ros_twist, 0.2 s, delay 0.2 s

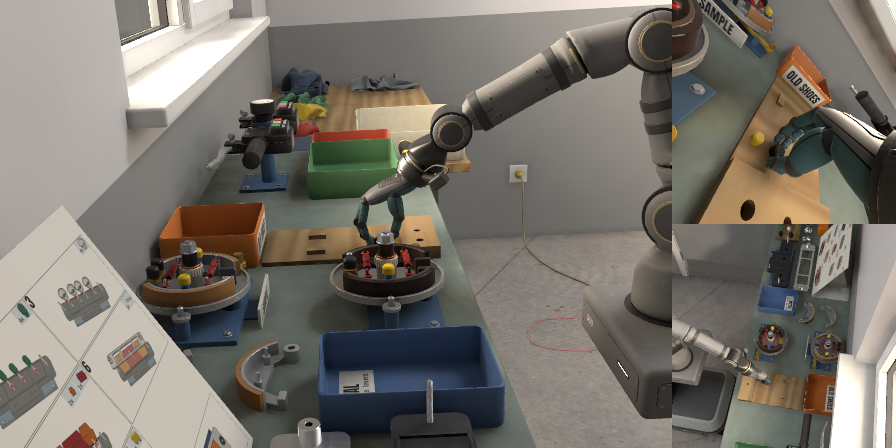R 518 -82 22, 5 -1 -100, 98 -19 6, 20, tips 12 23 105, 20 55 105, 6 56 105. Base. Camera 553 1071 463, 3 -94 -34, -100 -1 -5

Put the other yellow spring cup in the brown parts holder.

twist: {linear: {x: 0.001, y: 0.004, z: 0.050}, angular: {x: 0.00, y: 0.00, z: 0.00}}
gripper: {position: 0.022}
thumb: {thumb_x: 0.000, thumb_y: 0.000, thumb_z: 0.000}
index: {index_x: 0.000, index_y: 0.000, index_z: 0.000}
middle: {middle_x: 0.000, middle_y: 0.000, middle_z: 0.000}
cmd_vel: {linear: {x: 0.000, y: 0.000}, angular: {z: 0.00}}
